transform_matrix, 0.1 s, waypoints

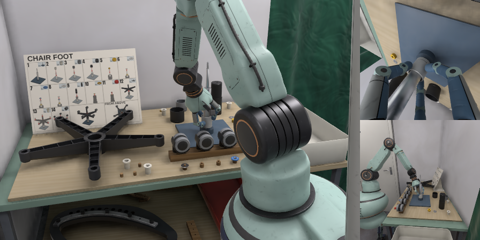R -63 -514 84, -39 -36 -85, 90 -34 -26, 35, tips 0 -27 147, 17 11 144, -26 16 147. Base. Camera 294 576 581, -21 -89 -40, -97 24 -2
matrix: 0.195 0.902 -0.386 -0.063 0.866 -0.343 -0.365 -0.514 -0.461 -0.263 -0.847 0.084; gripper: 0.035; thumb: 0.000 -0.027 0.147; index: 0.017 0.011 0.144; middle: -0.026 0.016 0.147
base: 0.000 0.000 0.000

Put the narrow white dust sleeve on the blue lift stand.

matrix: 0.182 0.904 -0.386 -0.063 0.872 -0.330 -0.362 -0.515 -0.455 -0.271 -0.849 0.080; gripper: 0.020; thumb: 0.000 -0.021 0.145; index: 0.016 0.011 0.144; middle: -0.018 0.008 0.144
base: 0.001 0.000 0.000
